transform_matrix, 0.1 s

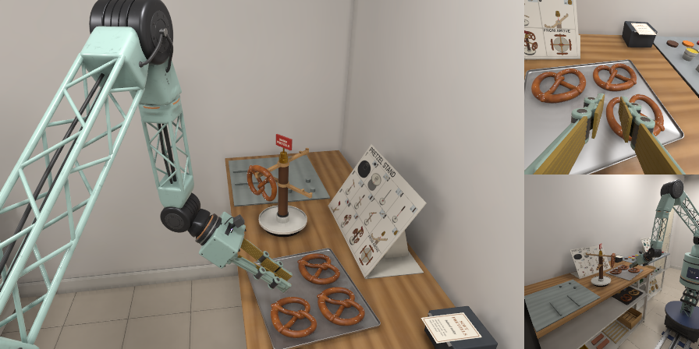R 533 -493 89, -22 -77 -60, -96 27 0, 29. Base. Camera -290 -339 862, 88 -11 -47, -13 -99 -2
matrix: -0.162 -0.962 -0.221 0.533 -0.579 0.274 -0.768 -0.493 0.799 0.003 -0.602 0.089; gripper: 0.029
base: 0.000 0.000 0.000

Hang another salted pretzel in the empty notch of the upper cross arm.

matrix: -0.165 -0.960 -0.225 0.530 -0.578 0.279 -0.767 -0.500 0.799 0.004 -0.601 0.077
